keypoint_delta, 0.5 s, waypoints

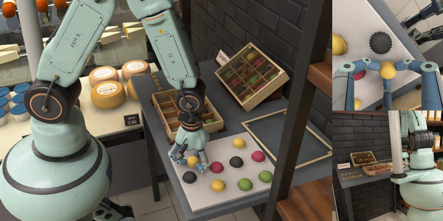R 33 729 673, 0 100 0, -56 0 83, 35, tips 0 -26 132, 21 13 132, -23 12 132. Base. Camera 732, -4 61 79, 100 7 0

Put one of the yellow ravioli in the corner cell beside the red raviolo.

R502460537492501512508501488t500505498i492495496m508496496 B500500500
